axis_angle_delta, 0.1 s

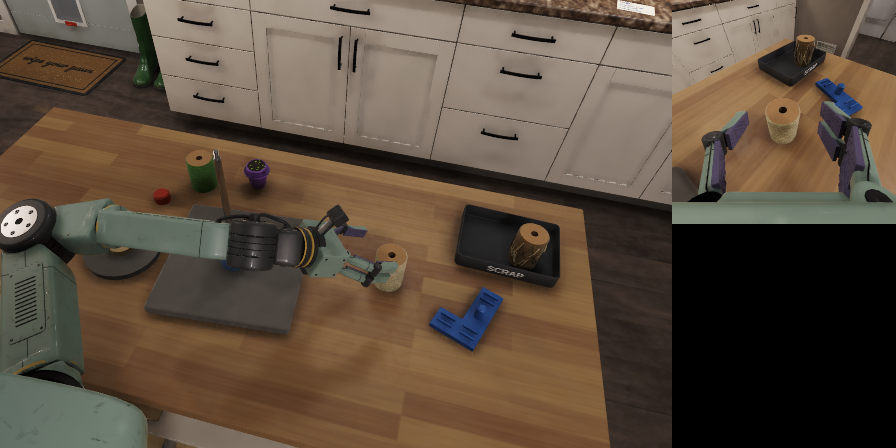R 647 -342 116, 48 -72 -50, -83 -56 0, 88. Base. Camera 82 -333 806, 67 7 -74, 14 -99 4

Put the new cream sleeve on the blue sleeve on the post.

position: 0.3 -0.1 -0.7; rotation: 0.22 0.24 0.95 0.5
base: 0.0 0.0 0.0
